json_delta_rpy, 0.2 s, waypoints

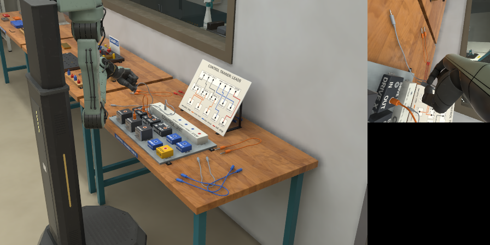R 413 237 154, 60 -49 -64, 58 81 -7, 0, tips 23 43 129, 25 66 132, 8 54 75, -13 51 68. Base. Camera -572 -1848 1078, 47 76 -44, 85 -52 1

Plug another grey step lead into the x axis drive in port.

{"arm": {"position": {"x": 9.2, "y": -23.2, "z": -15.0}, "rotation": {"roll": -1.8, "pitch": -6.4, "yaw": -3.4}, "thumb": {"thumb_x": 3.8, "thumb_y": 17.0, "thumb_z": -9.1}, "index": {"index_x": 2.9, "index_y": -15.8, "index_z": -10.0}, "middle": {"middle_x": 0.0, "middle_y": 0.0, "middle_z": -0.1}, "ring": {"ring_x": 0.0, "ring_y": -0.6, "ring_z": 0.4}}, "base": {"forward": -0.3, "left": 0.0, "turn_left": 0.0}}
